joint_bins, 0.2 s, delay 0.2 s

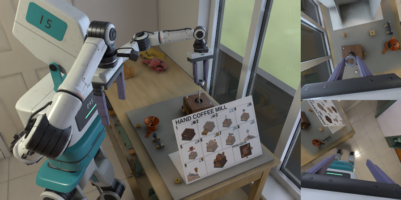R joints 133 23 -74 93 -45 115 -94, 294 -83 484, 0 0 -100, 0 -100 0, 128. L joints 112 64 -106 56 105 -93 -62, 513 539 240, 11 -14 -98, -82 -58 -1, 46. Torso joints 375. Base. Camera 615 -675 1001, -25 76 -60, 96 28 -4

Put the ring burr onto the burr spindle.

128 128 128 128 128 128 128 255 114 131 129 133 128 141 127 78 128 128 128 128
